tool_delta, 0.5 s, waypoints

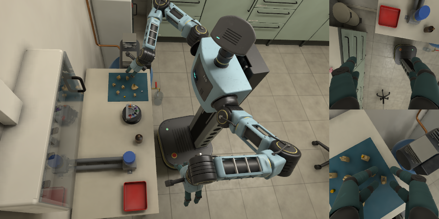R -80 1075 821, -40 89 20, 43 0 90, 24, tips 19 -20 131, 19 20 131, -19 20 131, -19 -20 131. L 169 794 125, 0 100 0, -24 0 97, 112, tips 19 66 131, 19 -66 131, -19 -66 131, -19 66 131. Base. Camera 1133, 10 88 46, 99 -12 0

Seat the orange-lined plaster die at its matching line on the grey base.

R500499511501501499501t500500500i500500500m500501500r500500500 L500500500 B500500500
